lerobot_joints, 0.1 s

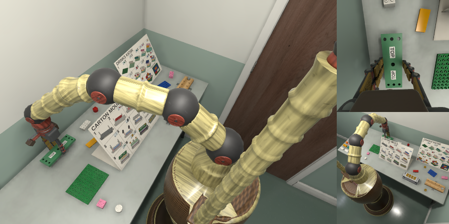R joints -23 52 24 57 0 47 102, 720 287 52, 0 0 -100, -98 -18 0, 58. Torso joints 299. Base. Camera 41 442 993, 31 -58 -75, -81 -58 11
{"j1.pos": -22.6, "j2.pos": 52.1, "j3.pos": 23.6, "j4.pos": 56.5, "j5.pos": -0.2, "j6.pos": 47.3, "j7.pos": 102.2, "grip.pos": 44, "t1.pos": 299.0, "forward.pos": 0.0, "left.pos": 0.0, "turn_left.pos": 0.0}

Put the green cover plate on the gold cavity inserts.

{"j1.pos": -22.2, "j2.pos": 46.5, "j3.pos": 23.2, "j4.pos": 59.6, "j5.pos": -0.2, "j6.pos": 50.2, "j7.pos": 101.9, "grip.pos": 36, "t1.pos": 299.2, "forward.pos": 0.0, "left.pos": 0.0, "turn_left.pos": 0.0}
